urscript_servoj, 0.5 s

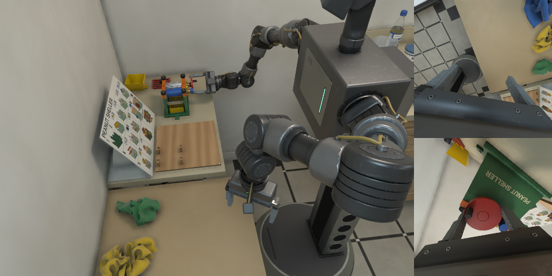R joints 28 66 -98 75 71 -6 37, 520 -576 103, 100 0 1, 0 71 -71, 75. L joints 136 49 -130 132 -69 19 -136, 401 340 313, 0 0 -100, 84 -54 0, 110. Torso joints 846. Base. Camera 526 805 1059, -3 -71 -70, -99 10 -6
servoj([0.4875, 1.1466, -1.7107, 1.3139, 1.2324, -0.1058, 0.6495]) # right
rq_move(81) # right
servoj([2.3823, 0.8589, -2.2708, 2.3065, -1.2041, 0.3374, -2.3811]) # left
rq_move(0) # left
set_torso([0.846])
set_base([0.000, 0.000, 0.0000])

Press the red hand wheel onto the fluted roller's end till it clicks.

servoj([0.5236, 1.1130, -1.6862, 1.2523, 1.1653, -0.0979, 0.6795]) # right
rq_move(104) # right
set_base([0.000, 0.000, -0.0025])
